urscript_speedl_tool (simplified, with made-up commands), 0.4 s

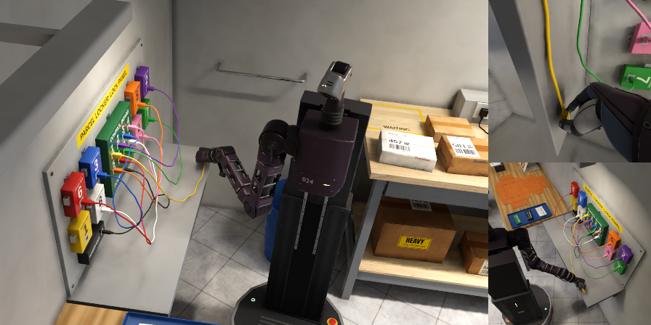R -68 1281 1735, 6 68 73, -100 3 7, 4, tips 12 27 104, 13 50 106, 5 37 57, -8 33 51, -18 33 46. Base. Camera 2152, 5 59 80, 100 -8 0

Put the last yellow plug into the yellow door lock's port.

speedl(in_tool([-0.071, 0.020, -0.100, -0.23, 0.08, -0.18]), a=5)
rq_move(255)
set_thumb([0.000, -0.007, 0.001])
set_index([-0.001, 0.007, 0.002])
set_middle([0.000, 0.001, -0.003])
set_ring([-0.002, 0.002, -0.001])
set_little([-0.001, 0.003, -0.001])
set_base([0.000, 0.000, 0.000])
